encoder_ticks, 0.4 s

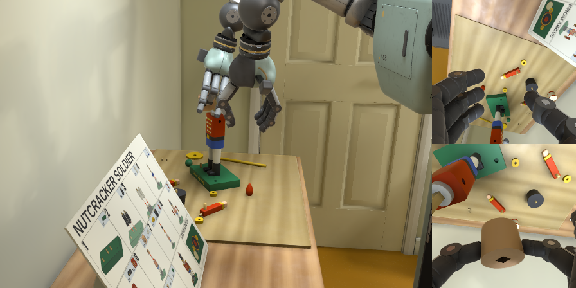R joints 118 28 -112 106 -71 4 73, 582 -121 263, 30 1 -95, -6 100 -1, 36, tips 0 -30 129, 23 81 144, 0 24 131, -23 79 145. L joints 129 44 -120 110 -64 30 -17, 516 180 302, 3 -24 -97, 100 8 1, 45, tips 0 33 145, 23 -30 146, 0 -30 146, -23 -30 146. Torso joints 778. Base. Camera 668 1179 590, -8 -94 -32, -100 8 2
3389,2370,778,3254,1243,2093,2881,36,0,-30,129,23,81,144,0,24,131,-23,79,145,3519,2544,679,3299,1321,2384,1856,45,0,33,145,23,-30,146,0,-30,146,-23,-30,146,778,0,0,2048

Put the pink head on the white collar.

3526,2427,701,3380,1222,2089,3182,22,0,-22,125,23,81,144,0,10,126,-23,78,145,3517,2543,678,3298,1322,2383,1855,45,0,32,144,23,-30,146,0,-30,146,-23,-30,146,779,0,0,2048
